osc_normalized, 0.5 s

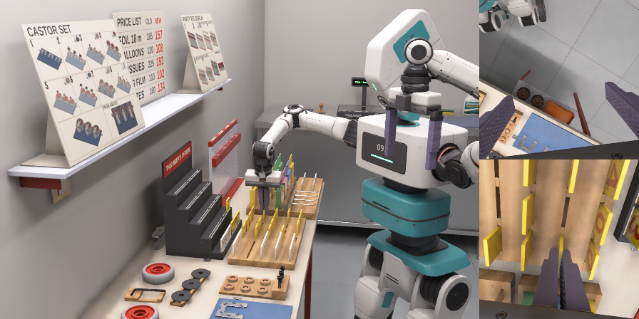R 336 -413 58, -13 -16 -98, 78 -63 0, 4. L 330 300 444, 0 0 -100, 0 100 0, 128. Base. Camera 1277 1258 807, -43 -86 -27, -89 45 -1

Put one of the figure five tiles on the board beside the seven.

[0.096, -0.013, 0.405, -0.027, -0.007, 0.001, 1.00, 0.000, 0.000, 0.000, 0.000, 0.000, 0.000, -1.00, 0.000, 0.000, 0.000]
